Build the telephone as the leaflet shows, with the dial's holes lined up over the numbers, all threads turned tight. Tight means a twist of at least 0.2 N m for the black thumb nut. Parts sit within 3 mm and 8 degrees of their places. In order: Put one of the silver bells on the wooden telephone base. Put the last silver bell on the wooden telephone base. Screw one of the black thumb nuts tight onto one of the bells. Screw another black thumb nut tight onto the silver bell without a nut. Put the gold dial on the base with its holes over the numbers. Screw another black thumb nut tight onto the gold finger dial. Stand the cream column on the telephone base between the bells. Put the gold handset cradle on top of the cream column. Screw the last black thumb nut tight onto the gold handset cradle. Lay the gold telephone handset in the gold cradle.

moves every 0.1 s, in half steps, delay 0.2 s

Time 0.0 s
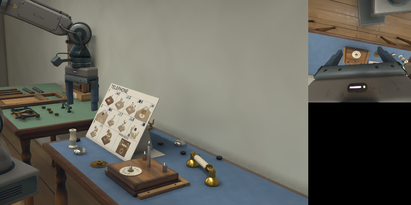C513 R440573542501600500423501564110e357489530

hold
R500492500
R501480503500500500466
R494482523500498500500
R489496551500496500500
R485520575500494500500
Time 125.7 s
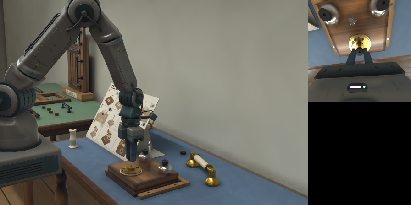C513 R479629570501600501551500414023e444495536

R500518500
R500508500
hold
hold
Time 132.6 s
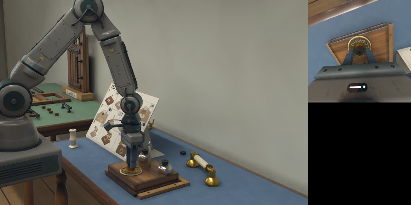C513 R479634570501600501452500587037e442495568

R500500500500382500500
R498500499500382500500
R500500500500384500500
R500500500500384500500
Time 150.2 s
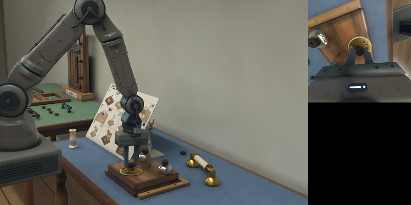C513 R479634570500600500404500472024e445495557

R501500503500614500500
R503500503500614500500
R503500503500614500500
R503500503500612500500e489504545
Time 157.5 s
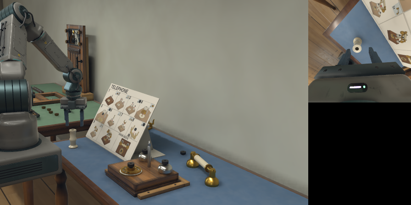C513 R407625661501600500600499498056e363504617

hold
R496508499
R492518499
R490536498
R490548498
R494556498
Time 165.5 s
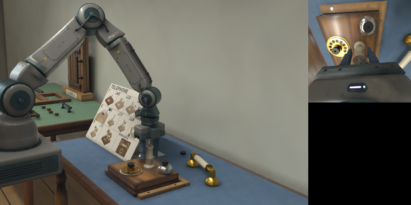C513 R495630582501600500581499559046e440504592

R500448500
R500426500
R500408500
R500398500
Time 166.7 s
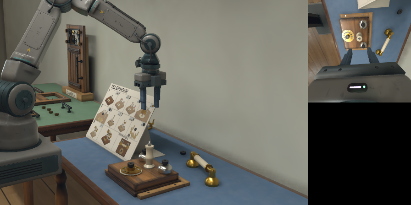C513 R495580582501600500581499559046e416485583

R500484500
R502494501
hold
hold
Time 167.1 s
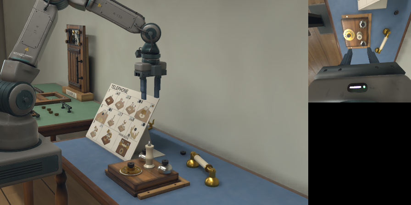C513 R495573582501600500581499559046e413482580

B500500501
B504500507
B511500518
B519501533
R500502504 B526501548
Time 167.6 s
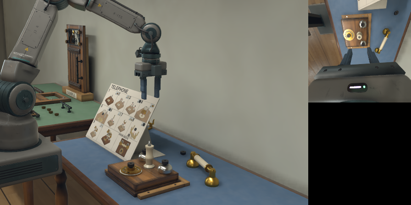C513 R495573582501600500580499559046e413482580

B533502559
B538503567
R501500503 B542503575
B545504579
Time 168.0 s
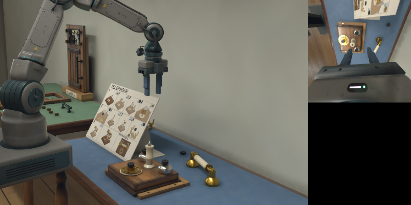C513 R497573602501600500573499568046e416482591

R499500502 B547504581
B547504581
B546504577
B543504573
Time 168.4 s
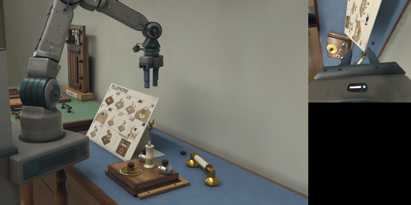C513 R494573642501600500556499583046e417482612

B539504566
B534503556
R500498497 B528502544
B521502531
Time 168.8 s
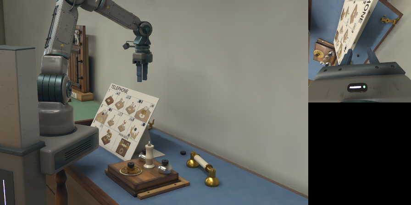C513 R482573678501600500537499593046e414482633

B513502520
R501500497
R502500496
hold
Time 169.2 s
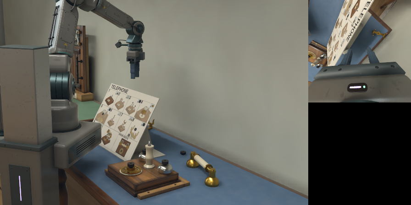C513 R474573696501600500527500596046e411482643

hold
hold
hold
hold
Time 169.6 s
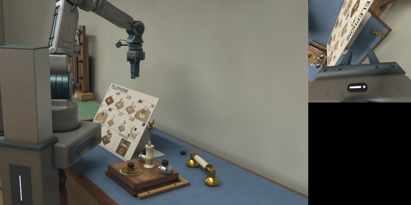C513 R475573695501600500527499596046e411482643

R501488502500496500500 B500500500
R503482505500490500504
R510498520500478500500
R516526537500464500500
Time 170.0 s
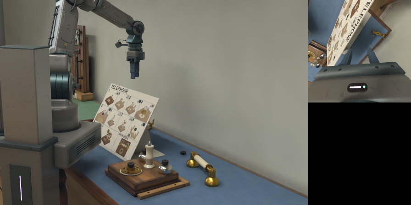C513 R474572695501600500526499597046e411482643

R521558553500454500500
R523576556500452500500
R523586554501450502500
R524588555501448502500
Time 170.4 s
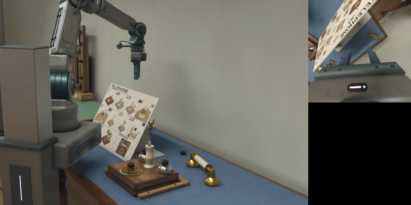C513 R477577702501600501503499600050e414486649

R524588555500446500500
R524588555500446500500
R522586555500446500500
R523586554500448500500
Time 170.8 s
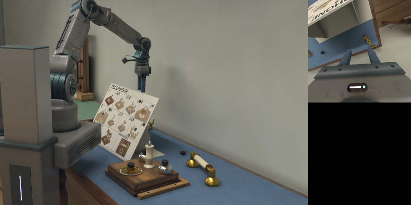C513 R482595714500600500465500594050e423497662

R522588552502454499500
R520588549503458501500e537572541
R515586536501466502500
R511578522500474500500
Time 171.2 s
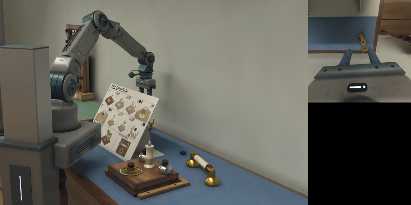C513 R487613726500600500434500575050e433511672

R503558510502486499500
R501534502
R499516498
R500506500500500500500
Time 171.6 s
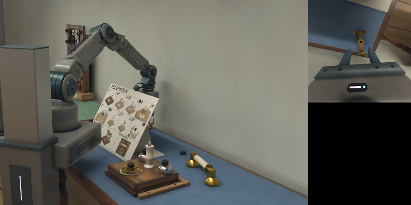C513 R489630731499600500420499560050e439523678

R500500500
hold
hold
hold
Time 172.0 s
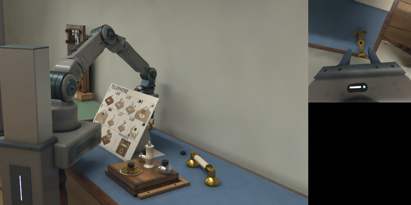C513 R489632731499600500420499560050e439525678

hold
R496510500
R491522501
R489540502
R492554502
R498560501
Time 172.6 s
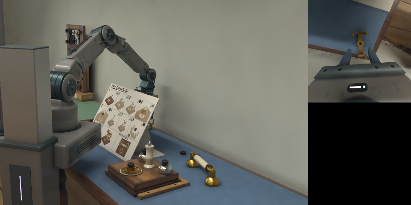C513 R488634731499600500420499560050e439525679

R499560498
R499546498
R500532500
R502516499
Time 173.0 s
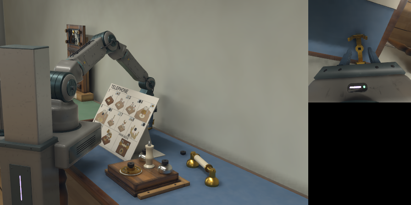C513 R487646731499600500420499560050e441532682

hold
R500498500
R500498500500500500460
R500500500500500500460
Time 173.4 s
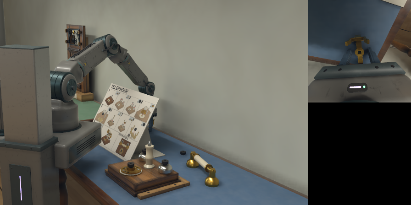C513 R487650731499600500420499560050e441535682

R500500500500500500461
hold
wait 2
R500488500
R502470499500502500500
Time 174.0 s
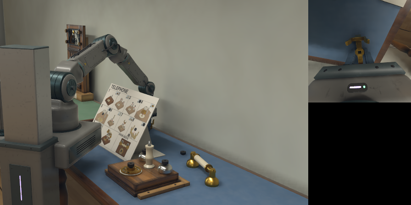C513 R487650731499600500420499560027e441535682

R507444489500506500500
R515426475500510500500
R526424451500512500500
R537430430500514500500
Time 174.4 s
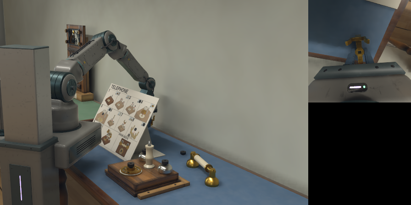C513 R488642730499600500422499562027e441531681

R544438419500516500500
R545440416500518500500
R545442416498518501500e508452460
R546440418498520501500e507456461
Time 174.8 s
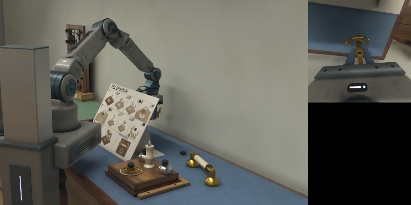C513 R496628715500600501429499570027e442517673

R546440418500520500500e508458460
R545440416500522500500
R547440415500522500500
R546442418500522500500
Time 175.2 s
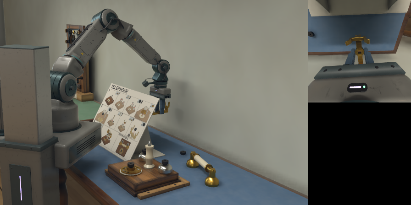C513 R506616698499600501440499580027e444507664

R542442416500524500500
R537440414498526501500
R531438413498526501500
R526438412499526498500
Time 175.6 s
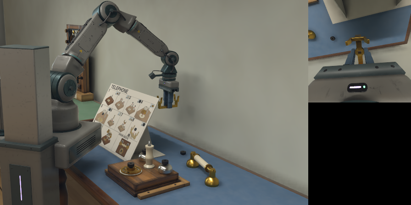C513 R516604680499600501455499589027e446500655

R519436411499528498500
R511436411500530500500
R503436409500530500500
R496436409500528500500
